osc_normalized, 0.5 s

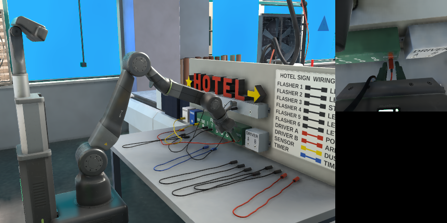R 709 -113 934, 58 0 -81, 0 -100 0, 21. Base. Camera -210 -1261 1383, 44 87 -21, 89 -45 -2

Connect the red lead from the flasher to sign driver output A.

[-0.386, 0.035, 0.372, -0.004, 0.002, -0.045, 0.63, 0.000, 0.000, 0.000]
